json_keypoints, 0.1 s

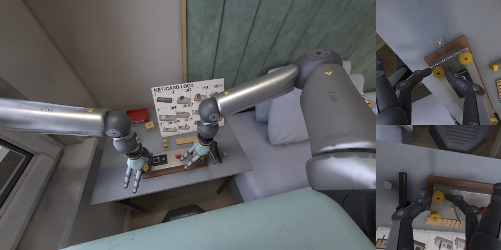R 391 -143 72, 0 -1 -100, -22 98 -1, 28, tips 0 -23 145, 23 102 129, 0 22 147, -23 102 129. L 389 135 72, 0 0 -100, 82 -58 0, 27, tips 0 23 145, 23 -102 129, 0 -22 147, -23 -103 129. Base. Camera 130 -15 656, 63 -13 -77, -20 -98 0
{"right": {"points": [391.1, -142.3, 191.7, 396.0, -166.2, 71.8, 385.7, -119.8, 71.6], "thumb": [0.0, -23.3, 144.8], "index": [23.0, 102.2, 129.3], "middle": [0.0, 22.0, 146.5], "ring": [-23.0, 102.4, 129.4]}, "left": {"points": [388.7, 135.7, 191.7, 408.3, 121.7, 71.8, 369.7, 148.8, 71.6], "thumb": [0.0, 23.3, 145.1], "index": [23.0, -102.4, 129.1], "middle": [0.0, -21.5, 146.5], "ring": [-23.0, -102.9, 129.0]}, "base": [0.0, 0.0, 0.000]}

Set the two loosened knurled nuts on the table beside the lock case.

{"right": {"points": [391.2, -142.6, 191.6, 395.2, -162.6, 71.7, 386.6, -123.9, 71.5], "thumb": [0.0, -20.3, 144.8], "index": [23.0, 102.3, 129.0], "middle": [0.0, 18.5, 146.5], "ring": [-23.0, 101.7, 129.5]}, "left": {"points": [388.8, 135.5, 191.6, 404.2, 124.5, 71.6, 374.0, 145.8, 71.5], "thumb": [0.0, 18.2, 144.6], "index": [23.0, -102.6, 128.8], "middle": [0.0, -15.4, 145.5], "ring": [-23.0, -102.5, 129.1]}, "base": [0.2, 0.0, 0.000]}
